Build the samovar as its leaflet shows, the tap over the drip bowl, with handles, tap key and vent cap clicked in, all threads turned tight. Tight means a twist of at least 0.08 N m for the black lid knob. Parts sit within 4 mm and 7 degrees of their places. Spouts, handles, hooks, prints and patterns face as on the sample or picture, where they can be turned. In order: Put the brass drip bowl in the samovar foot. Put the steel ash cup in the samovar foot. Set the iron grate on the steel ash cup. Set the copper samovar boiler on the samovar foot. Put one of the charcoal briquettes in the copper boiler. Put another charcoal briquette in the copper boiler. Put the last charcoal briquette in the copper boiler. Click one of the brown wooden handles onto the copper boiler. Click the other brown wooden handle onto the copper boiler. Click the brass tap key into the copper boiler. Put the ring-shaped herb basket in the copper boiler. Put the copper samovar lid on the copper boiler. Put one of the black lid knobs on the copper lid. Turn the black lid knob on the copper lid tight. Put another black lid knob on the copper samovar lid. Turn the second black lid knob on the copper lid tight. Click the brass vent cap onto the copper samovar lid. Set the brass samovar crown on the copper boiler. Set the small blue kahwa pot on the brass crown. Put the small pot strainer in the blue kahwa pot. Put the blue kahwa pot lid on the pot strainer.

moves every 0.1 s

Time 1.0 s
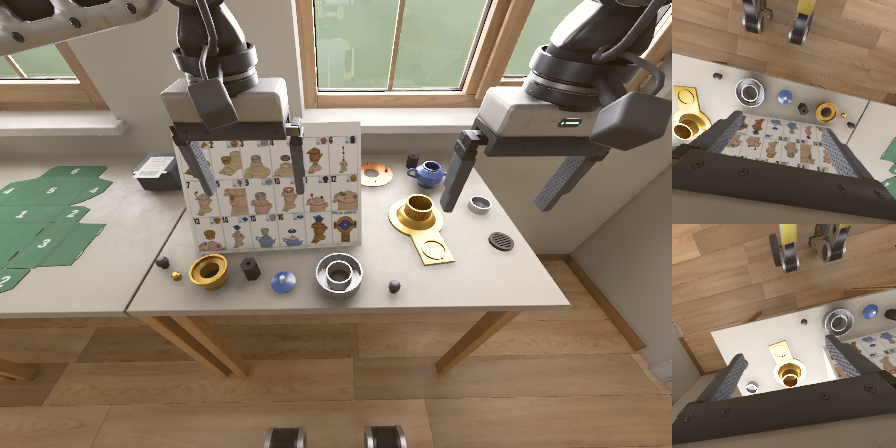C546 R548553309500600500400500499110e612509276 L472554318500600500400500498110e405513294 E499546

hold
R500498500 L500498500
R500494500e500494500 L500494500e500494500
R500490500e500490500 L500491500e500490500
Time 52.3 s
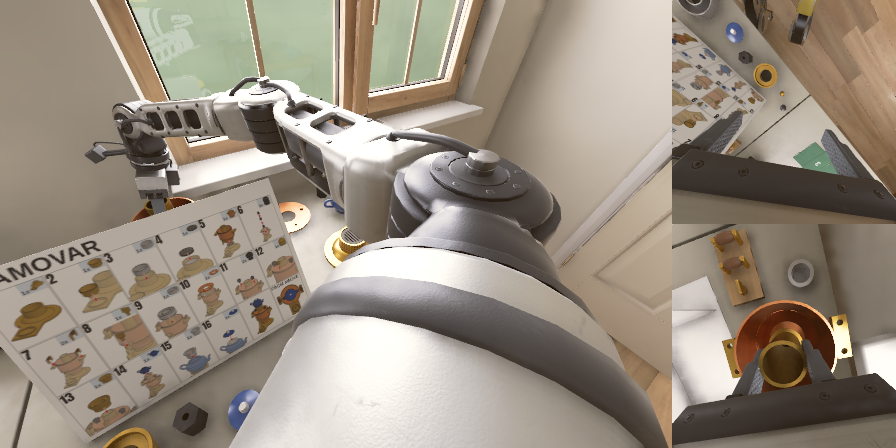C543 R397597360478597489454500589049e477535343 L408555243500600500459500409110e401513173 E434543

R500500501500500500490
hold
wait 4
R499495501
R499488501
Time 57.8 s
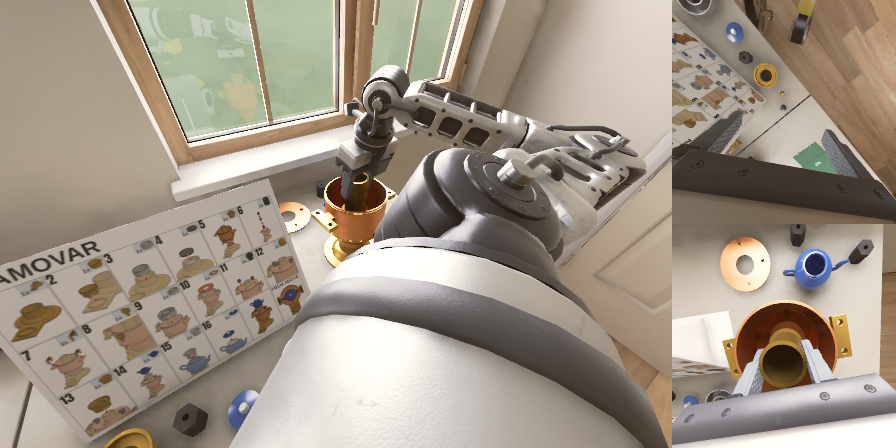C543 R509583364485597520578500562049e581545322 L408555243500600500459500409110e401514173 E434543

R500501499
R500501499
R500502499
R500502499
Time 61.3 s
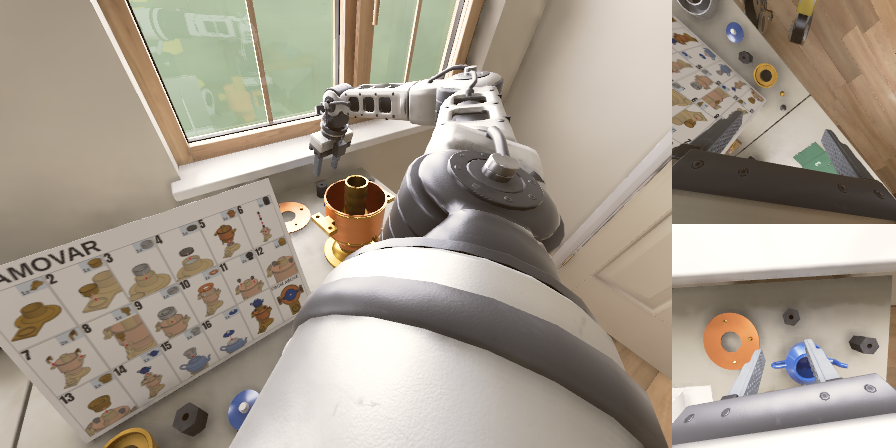C543 R490602417481596521575500566056e549533351 L408555243500600500459500409110e401513173 E434543

R489534534502499500500
R492529525
R495524518501499501500e468504507
R497517511
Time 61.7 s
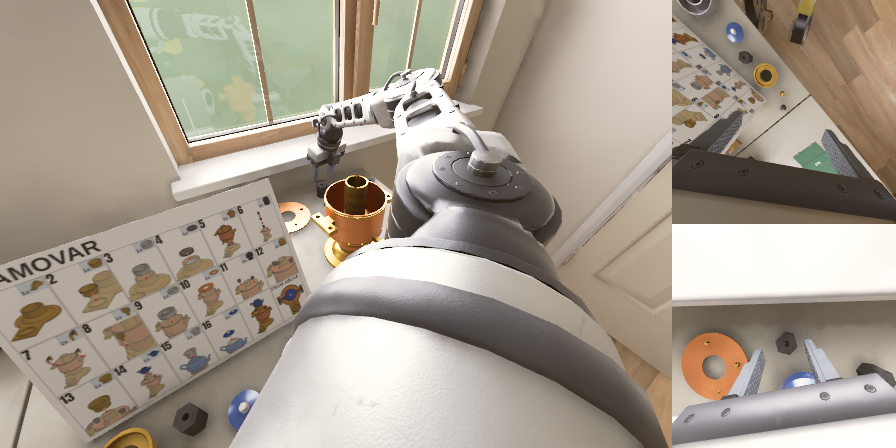C543 R487613426481596521574500567056e531534355 L408555243500600500459500409110e401513173 E434543

R498510507
R500506502
hold
R500500500
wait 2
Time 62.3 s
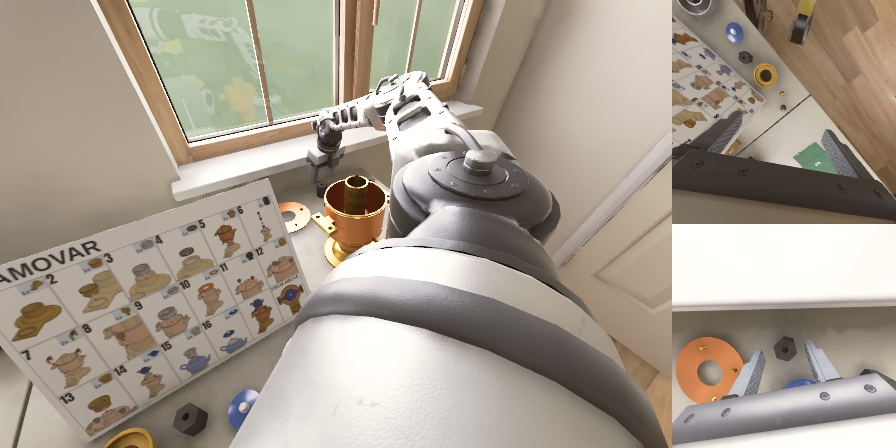C543 R486615427480595522574500567056e528536356 L408555243500600500459500409110e401514173 E434543

R500505499500498500500
R501511498500496500500
R501516499
R500517500500498500500
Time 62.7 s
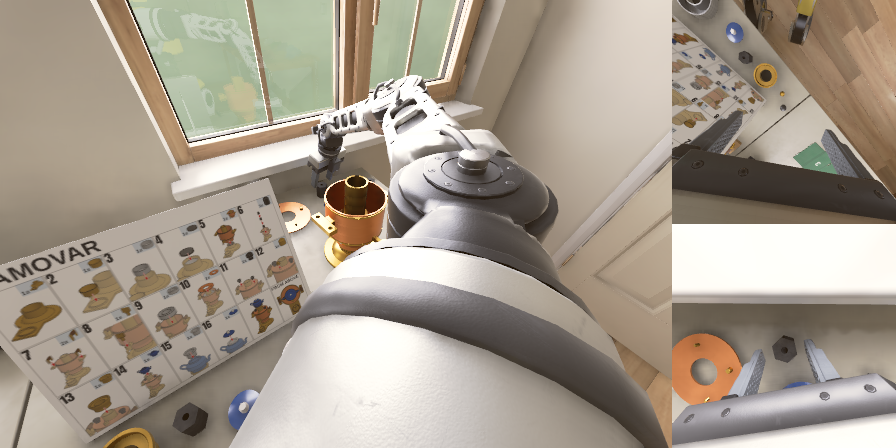C543 R487620427480596521572500570056e526537356 L408555243500600500459500409110e401514173 E434543

R499515500
R501510500
R500505500
hold
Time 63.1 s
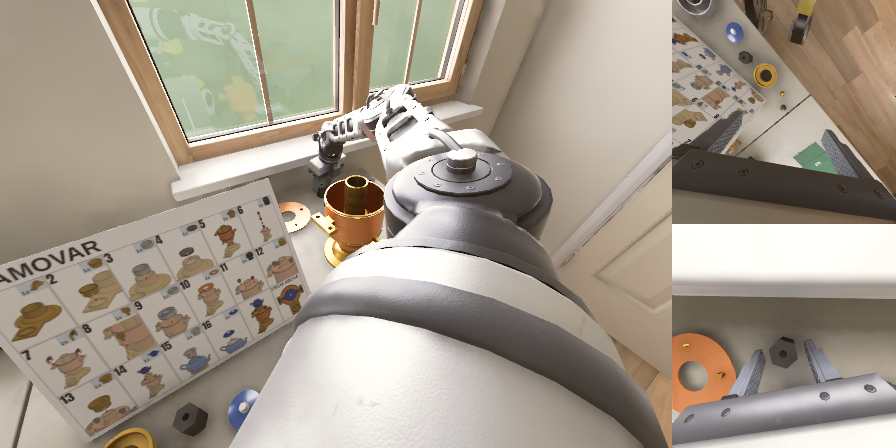C543 R487624427479596521571500570056e524540356 L408555243500600500459500409110e401514173 E434543

hold
R500500500500500500460
R501500500500500500460
R501500500500500500460
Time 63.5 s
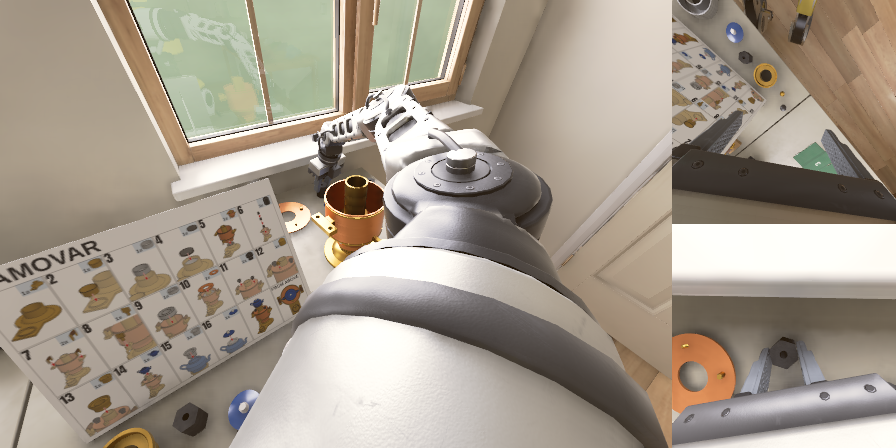C543 R487624427479596521571500571032e524540356 L408555243500600500459500409110e401514173 E434543

R500500500500500500490
R500500500500500500490
R500500500500500500490
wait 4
R500494500
R500488500
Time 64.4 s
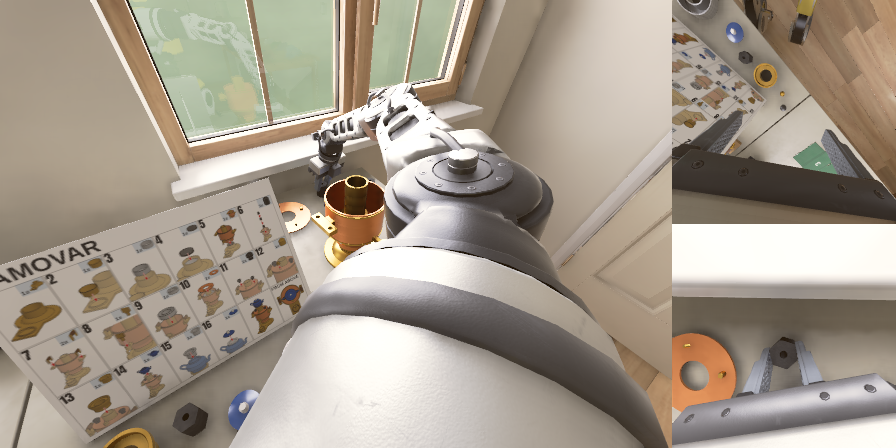C543 R487623427479595521571500570032e524540356 L408555243500600500459500409110e401514173 E434543

R502477499
R505467498500499500500
R512459497500497500500
R520457495500495500500
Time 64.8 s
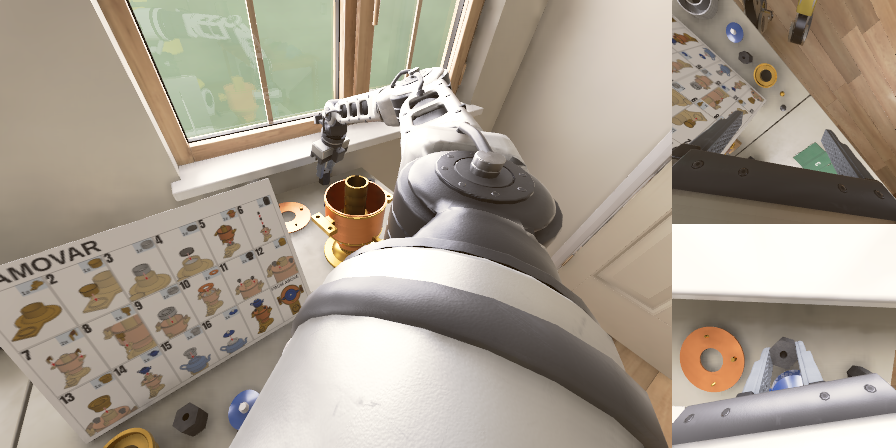C543 R489610426479595521569499572032e533534355 L408555243500600500459500409110e401514173 E434543

R532462490499492500500
R542467485499489500500
R546470481500486500500
R545470477500485500500
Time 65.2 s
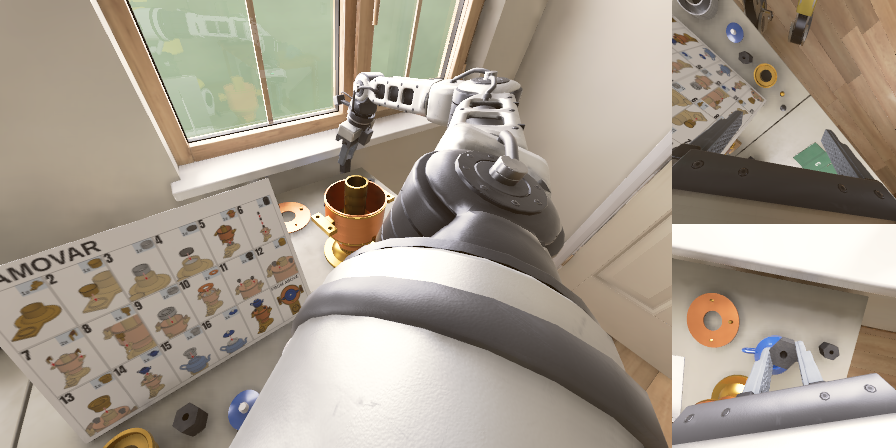C543 R508593419475595517555499583032e554534348 L408555243500600500459500409110e401514173 E434543

R540468471499483500500e538513476
R534466466499482500500e534513474
R526464461499482500500e529510475
R518463457499481500500e524507477
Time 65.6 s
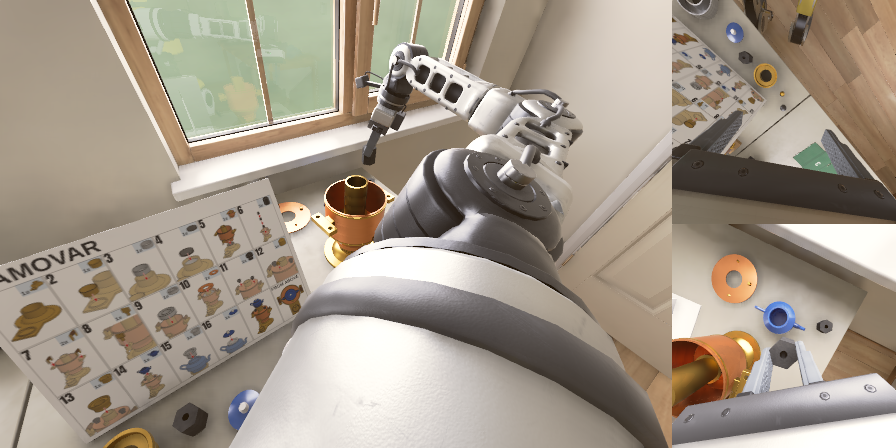C543 R522578404472595510532499595032e569539337 L408555243500600500459500409110e401514173 E434543

R507464453499481500500e518504482
R498465451499481500500e513503486
R489469449499482500500e513495486
R482474449499483500500e513484487
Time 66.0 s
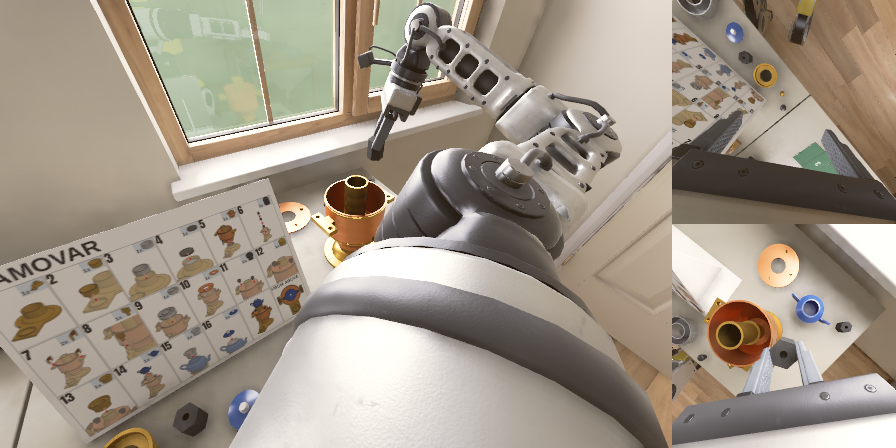C543 R521565386471595504509499600032e576540329 L408555243500600500459500409110e401514173 E434543

R477482453499485500500e509485491
R475491458499487500500e503496497
R478501467498490500500e502500498
R483507475498492501500e501501498
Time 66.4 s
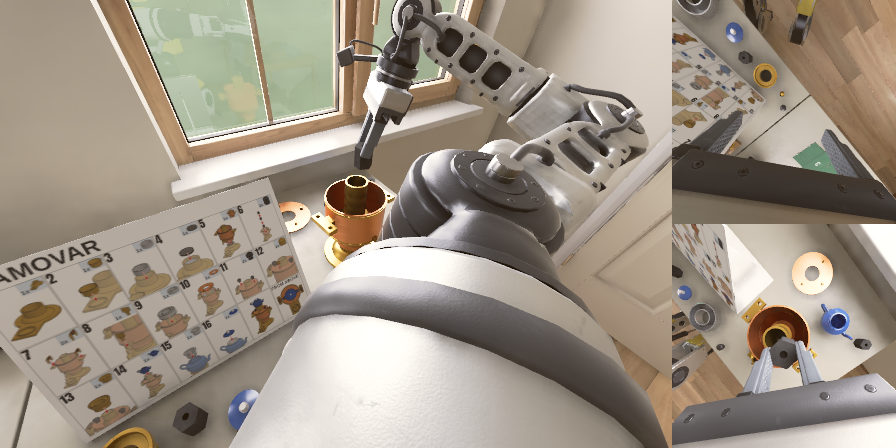C543 R512562367471596498489499599032e579537326 L408555243500600500459500409110e401514173 E434543

R489509484499495501500
R493508492
R497504497
R499501499
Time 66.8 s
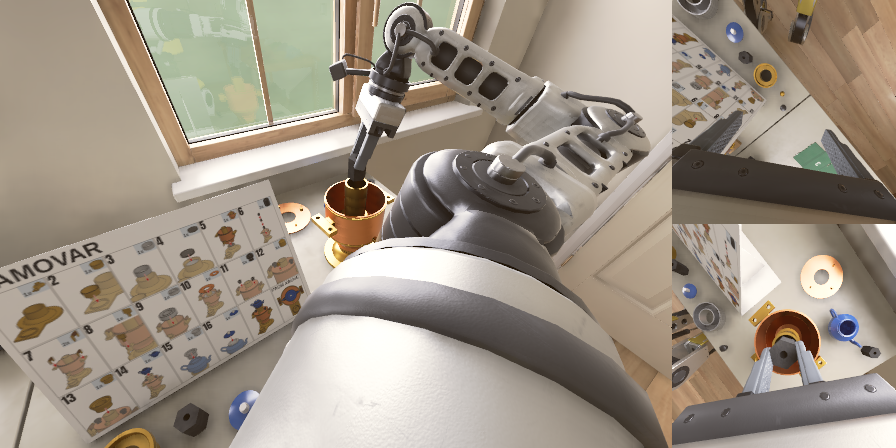C543 R509565363471595496486500599032e580538326 L408556243500600500459500409110e401514173 E434543

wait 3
R500501500
R500503500500499500500
R500504500
R501504500
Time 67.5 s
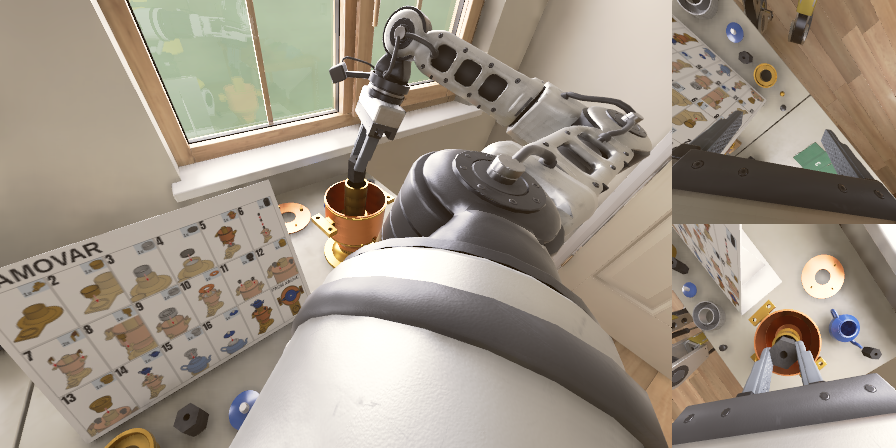C543 R509566363471595496485500599032e580538325 L408556243500600500459500409110e401514173 E434543

R501505500
R500505500
R500505500
R500505500
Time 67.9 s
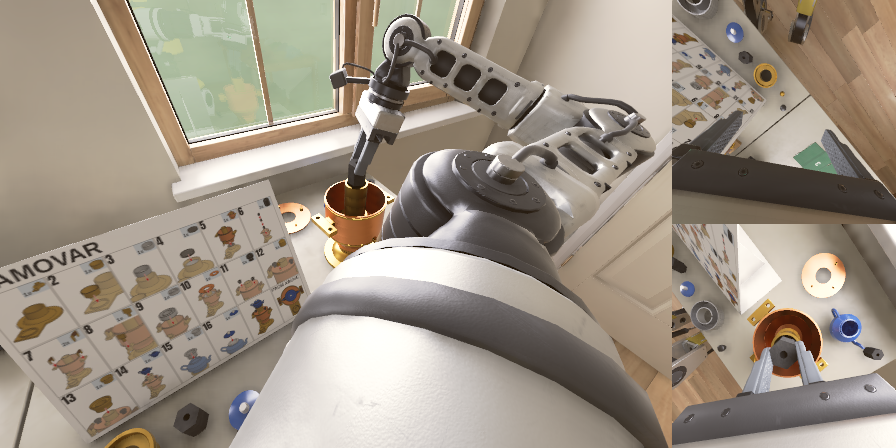C543 R509568363470595496485500599032e580539324 L408556243500600500459500409110e401514173 E434543

R500505500
R500505500
R500505500
R500505500
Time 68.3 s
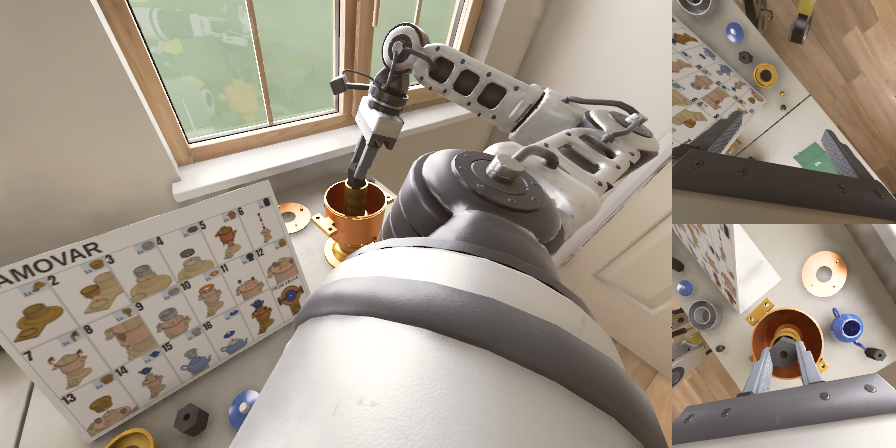C543 R509570363471595496485500599032e581539324 L408556243500600500459500409110e401514173 E434543

R500503500
R500501500
hold
hold
R500505500
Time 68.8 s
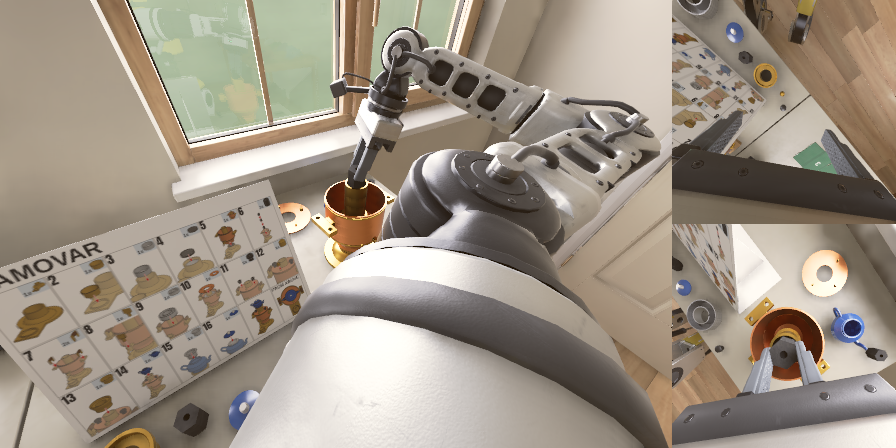C543 R509571363471595496485500599032e581539324 L408556243500600500459500409110e401514173 E434543

R500510500
R500511500
R500509500
R500505500
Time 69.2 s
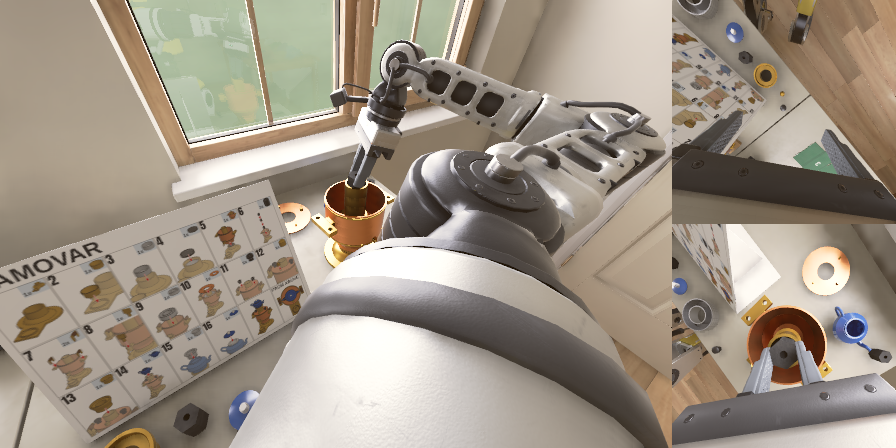C543 R509575363471595496485500599032e581539323 L408556243500600500459500409110e401514173 E434543

Re499504501
hold
hold
R500501500500500500510
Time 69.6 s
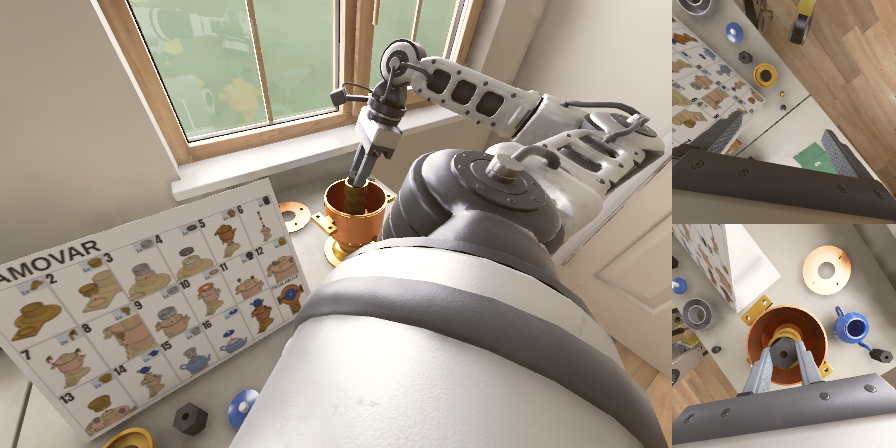C543 R510575363471595496485500599032e581539323 L408555243500600500459500409110e401513173 E434543

hold
hold
hold
hold
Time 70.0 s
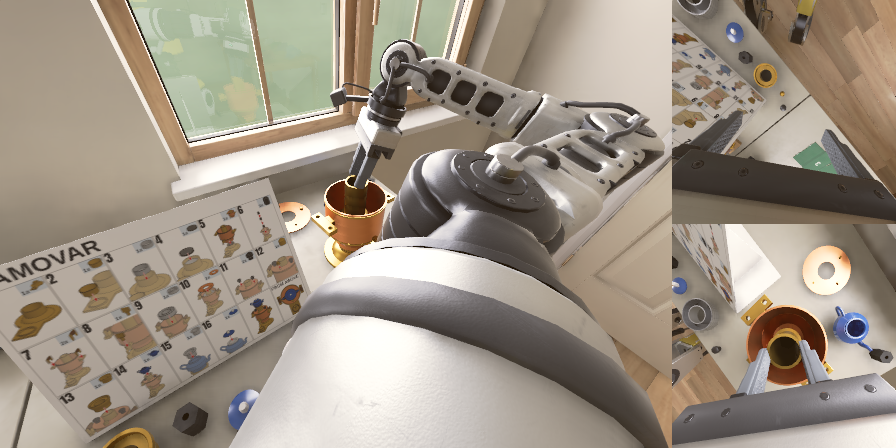C543 R510575363471595496485500599042e581539323 L408555243500600500459500409110e401513173 E434543

hold
hold
R500496501
R501491502500502500503
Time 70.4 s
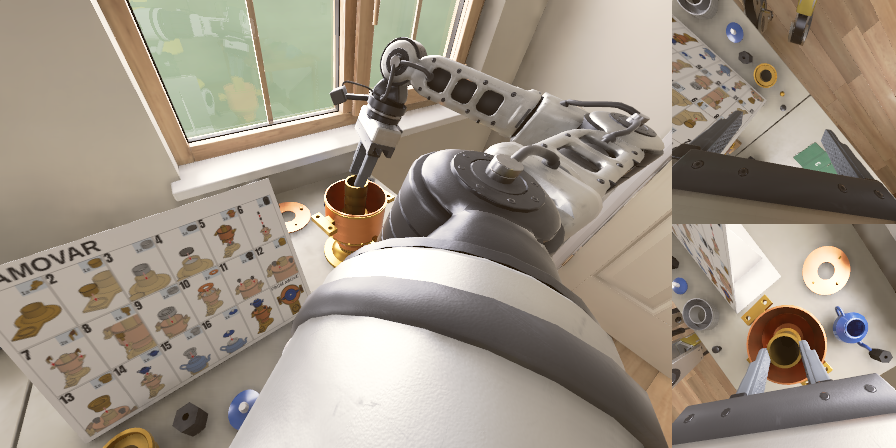C543 R510574364471595496485500599042e581539323 L408555243500600500459500409110e401513173 E434543

R502485508500506500503
R503482515500511500500
R505487524500517500500
R507495532500523500506
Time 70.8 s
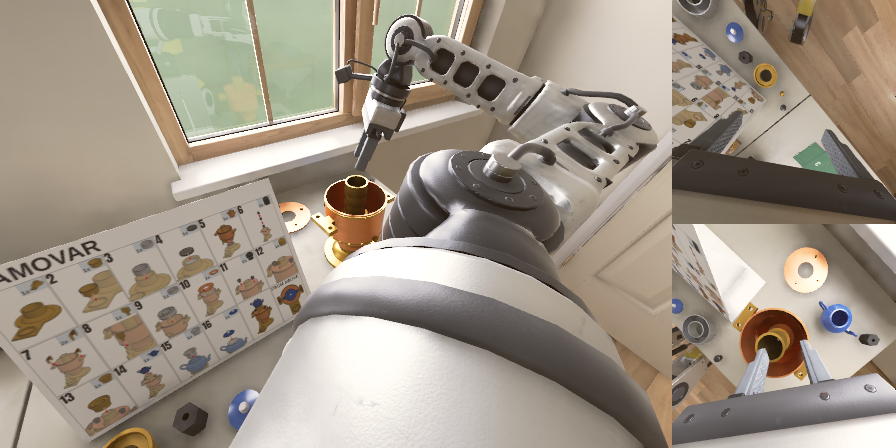C543 R511568372470595502506500600051e580537325 L408555243500600500459500409110e401513173 E434543

R509502540500529500500e494499508
R511509544501533500504
R511519546501534499500
R512528546500535499500
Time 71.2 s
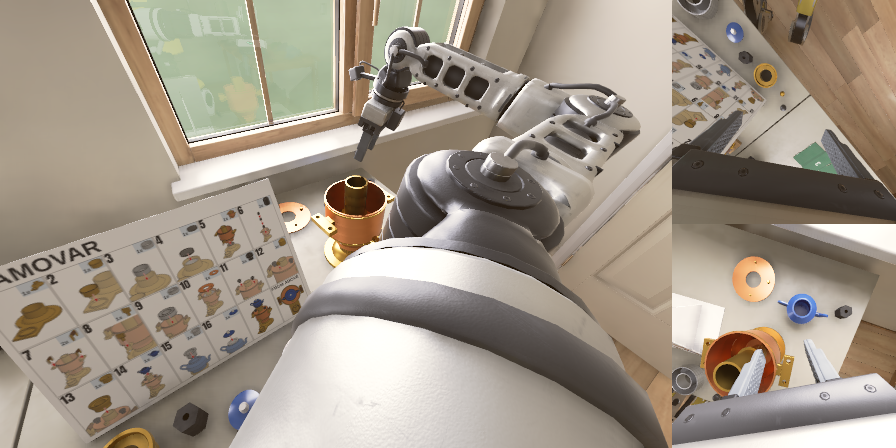C543 R516574391475596515552500585055e577536329 L408555243500600500459500409110e401514173 E434543

R512533547500535500500e488499514
R513536546501535500500e486501515
R513539545501534500500e483500517
R513540544501533500500
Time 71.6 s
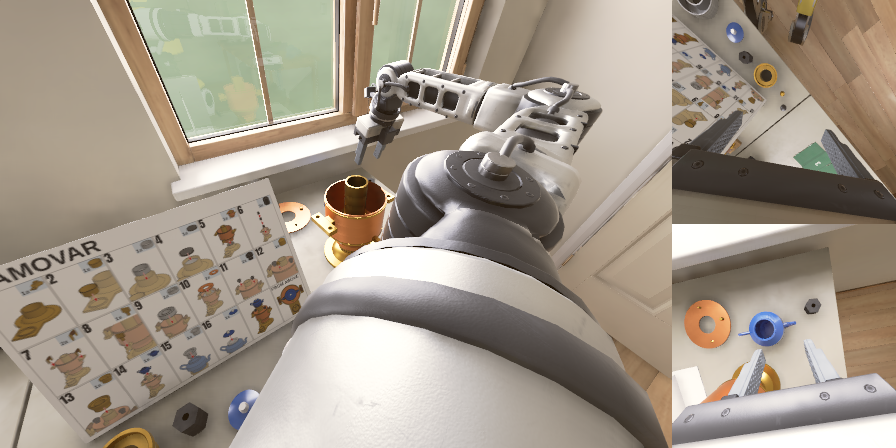C543 R521589410485596525587501549055e571535336 L408555243500600500459500409110e401513173 E434543

R513542543501533499500
R512541541501532499500
R510537536501528500500
R509533530501523500500
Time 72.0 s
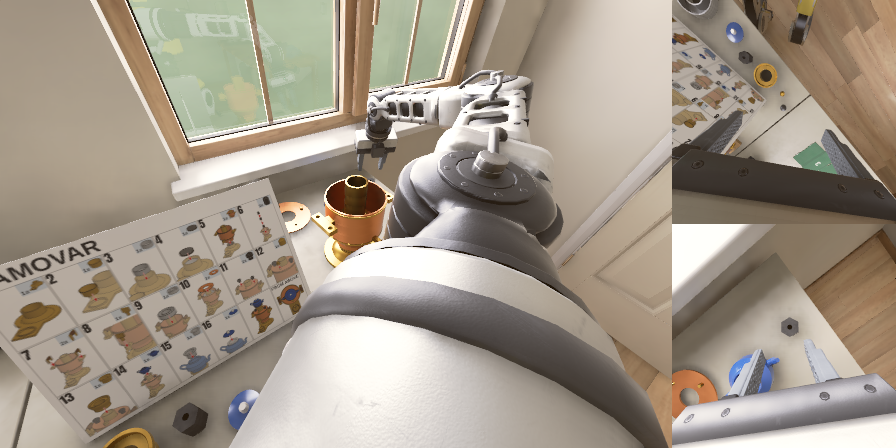C543 R526606427498596529600500506055e557534346 L408555243500600500459500409110e401513173 E434543

R507528522501517500500
R505523515501512500500
R503516510501507500500
R501510506501504500500
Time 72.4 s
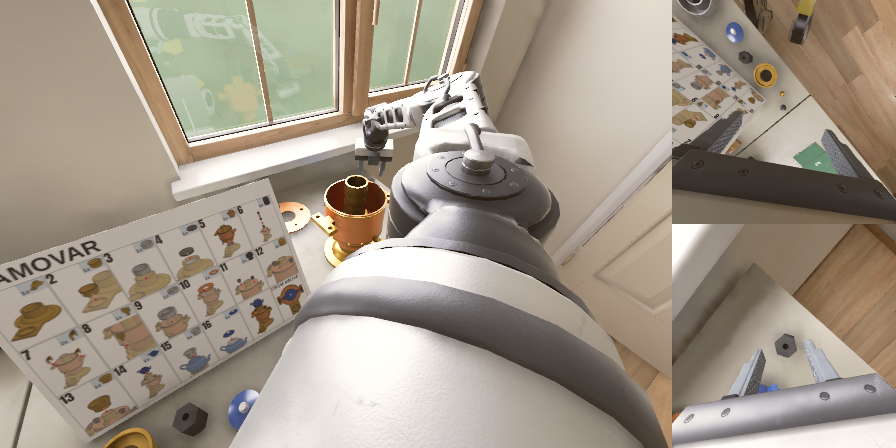C543 R528615433503595530600500490055e545535352 L408555243500600500459500409110e401513173 E434543

hold
hold
R501500500
hold
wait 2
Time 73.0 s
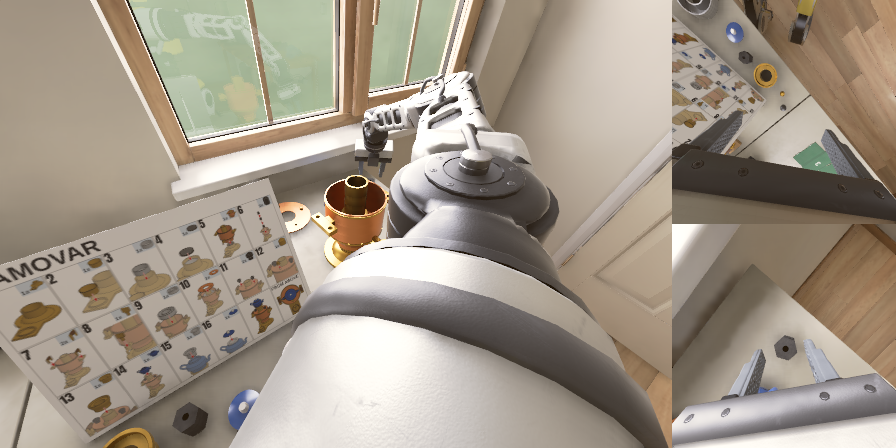C543 R528615433503595530599500489055e543535352 L408555243500600500459500409110e401513173 E434543

R500505500499500499500
R501511500499499499500
R500516500
R501518499
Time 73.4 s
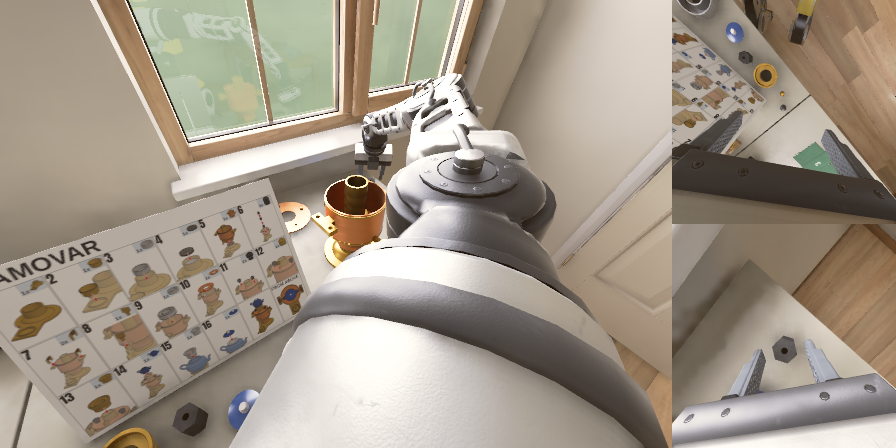C543 R529620433504596529600499490055e540536353 L408555243500600500459500409110e401513173 E434543

R500515499
R500510500
hold
R500501500
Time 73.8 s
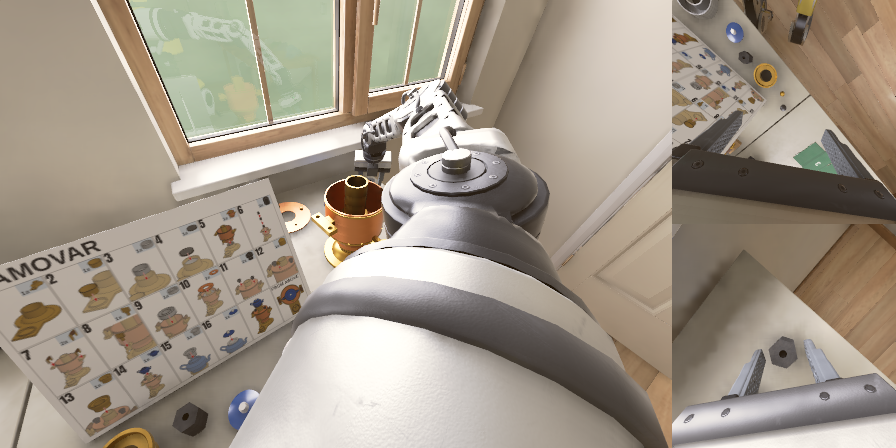C543 R529624433504596529600499490055e537538354 L408555243500600500459500409110e401513173 E434543

hold
R500500500500500500460
R500500500500500500460
R500500500500500500460
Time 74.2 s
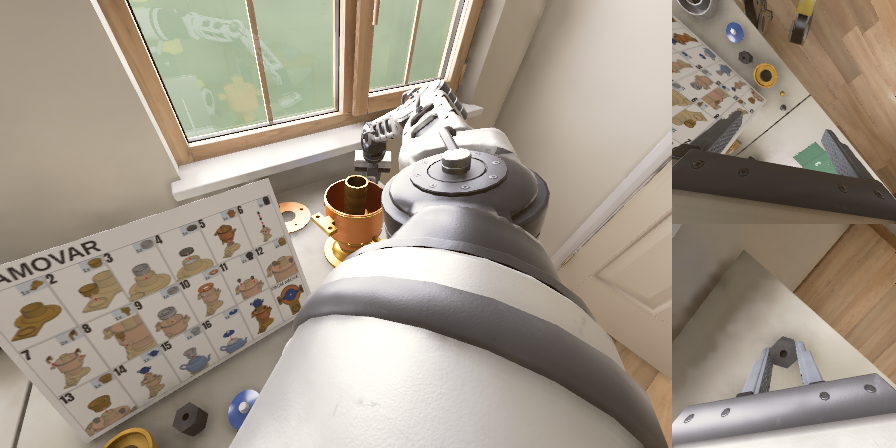C543 R529624433504596529600499490032e538538354 L408555243500600500459500409110e401513173 E434543

hold
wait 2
R500495500
R500488499500499500500
R501478496500498500500
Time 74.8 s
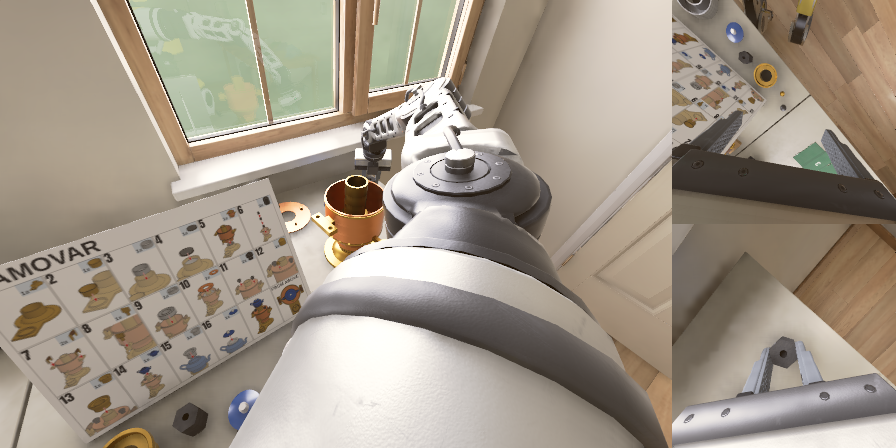C543 R529623433504596529600499490032e539537353 L408555243500600500459500409110e401513173 E434543

R502469492499495500500
R505461482499488501500
R508458472499481501500
R509457464500475500500
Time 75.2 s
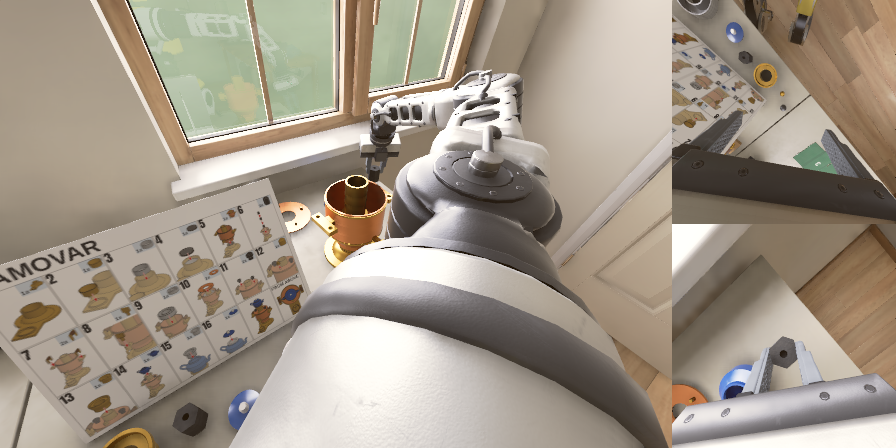C543 R530606425498596529600500508032e558534346 L408555243500600500459500409110e401513173 E434543

R507459459500472500500
R503461458500471500500
R500462458499470500500e531501468
R497462459499470500500
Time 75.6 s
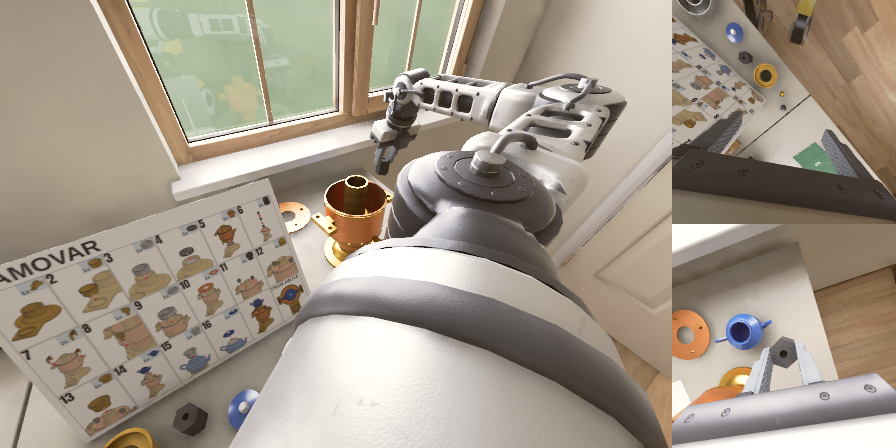C543 R532591410488595527590499543032e576533331 L408555243500600500459500409110e401514173 E434543

R494463460499470501500
R490464460499470500500
R486465460499470500500e509500487
R483467460499469500500e506502491
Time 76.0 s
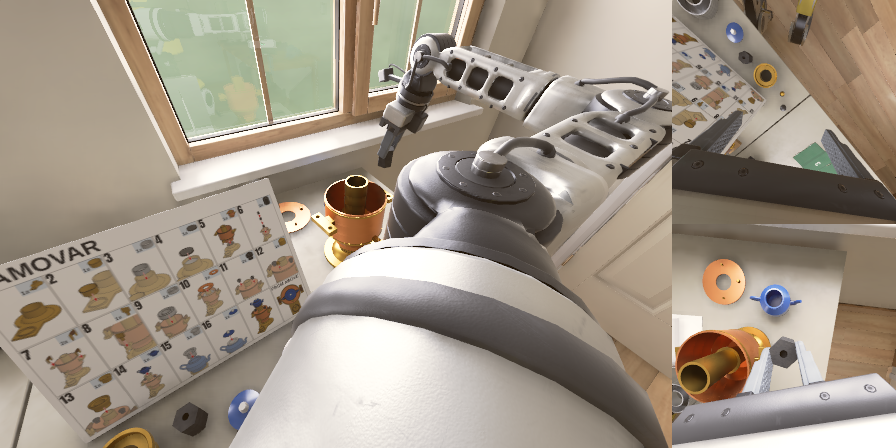C543 R529572391477595519559498580032e582533322 L408555243500600500459500409110e401513173 E434543

R480470461499469501500e502500497
R477475463498470500500e500498501
R475481464498471500500e497500505
R475489468499473500500e495501508
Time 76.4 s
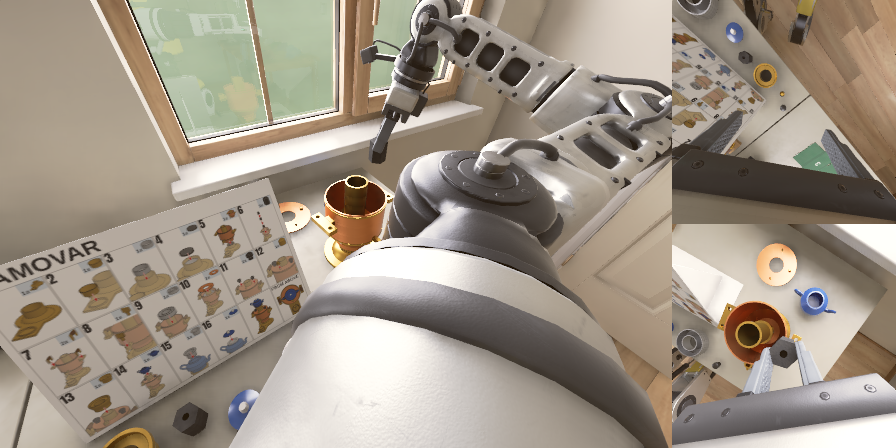C543 R520561375472596507519499598032e582533322 L408555243500600500459500409110e401514173 E434543

R476496473499477501500e495502507
R480503478499481501500
R484507483499485500500
R489509489500491500500
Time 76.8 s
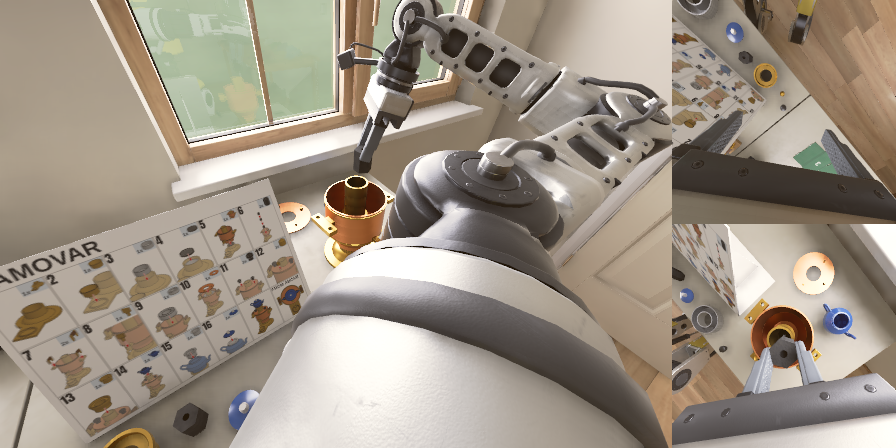C543 R512562366470595499493499600032e581534324 L408556243500600500459500409110e401514173 E434543

R493507494500495500500
R498504497
hold
R500500500
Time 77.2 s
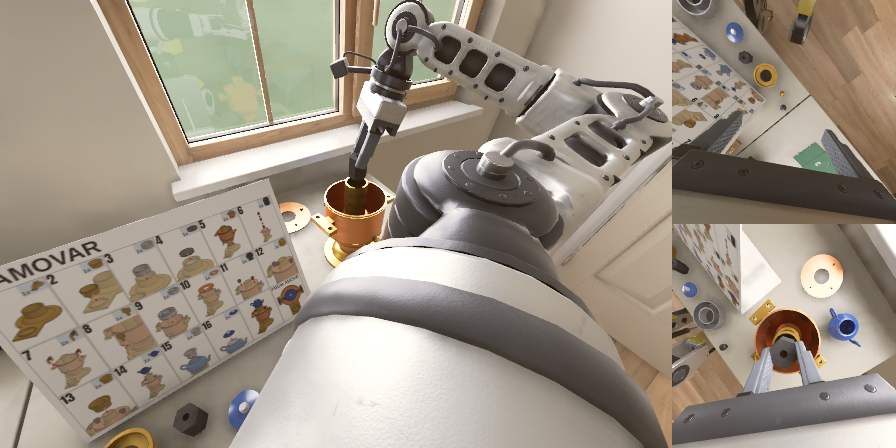C543 R510564363471596496486499599032e581534324 L408556243500600500459500409110e401514173 E434543

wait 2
R500501500
R499503500
R499504500
R500505501
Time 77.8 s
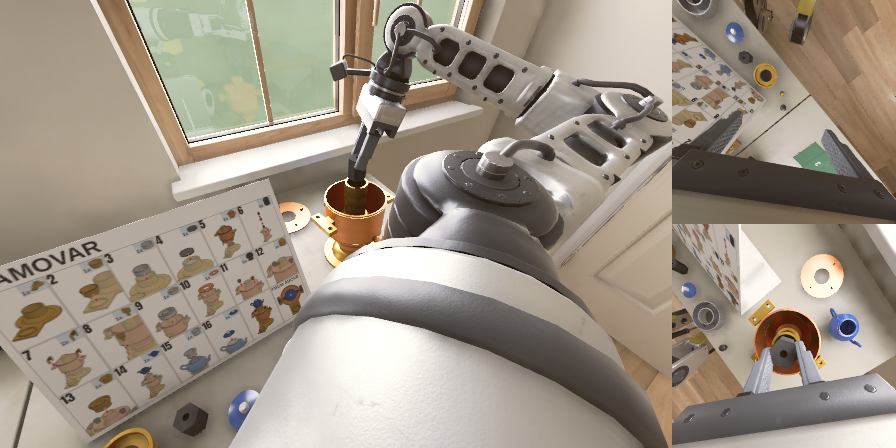C543 R510565363471596496486499599032e581534324 L408555243500600500459500409110e401514173 E434543

R500505501
R500505500
R500505500
R500505500
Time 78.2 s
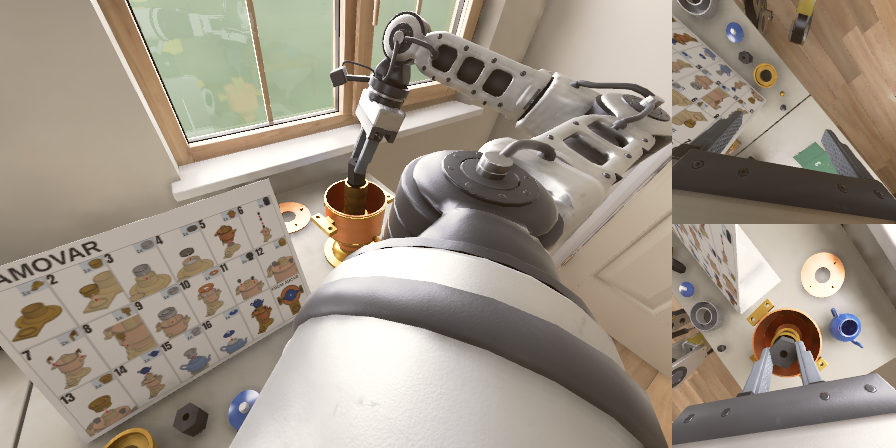C543 R510567364471596496486499599032e581534324 L408555243500600500459500409110e401514173 E434543

R500505500
R501505500
R501505500
R500505500
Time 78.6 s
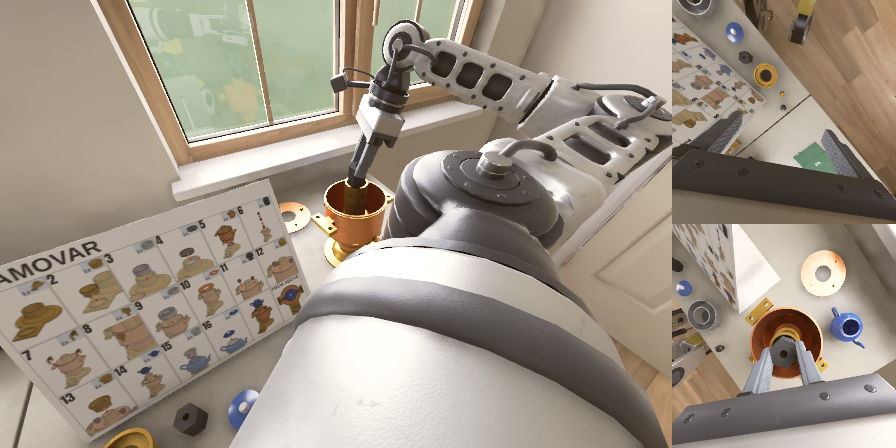C543 R510570364471596496486499599032e582534323 L408555243500600500459500409110e401514173 E434543

hold
R500501500
hold
hold
R500505500
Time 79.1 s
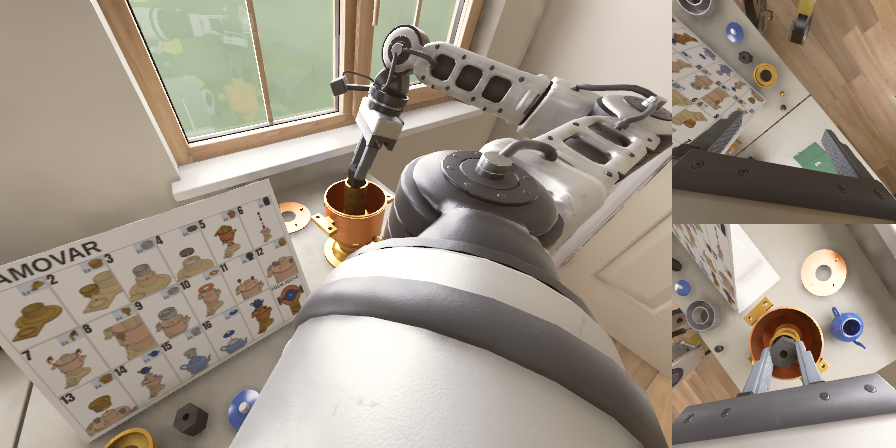C543 R510571364471596496486499599032e582534323 L408555243500600500459500409110e401514173 E434543

R500510500e500504499
R500511500
R500509500
R500506499
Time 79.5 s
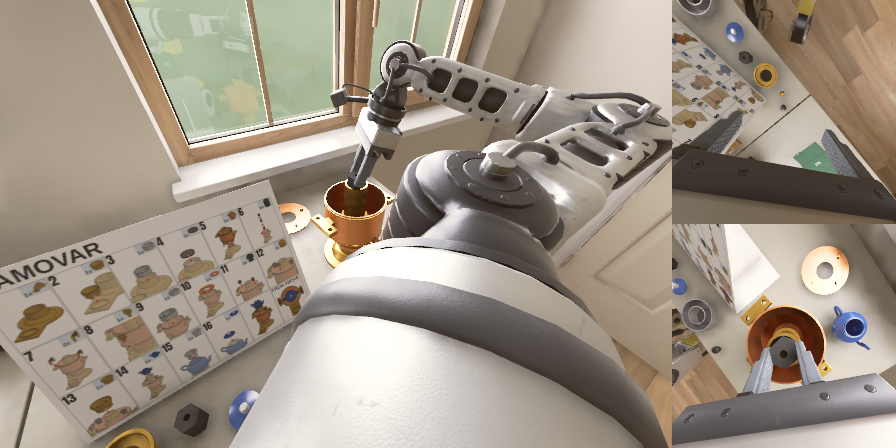C543 R510576364471596496486500599032e582536322 L408556243500600500459500409110e401514173 E434543

hold
hold
R500500500500499500510
hold
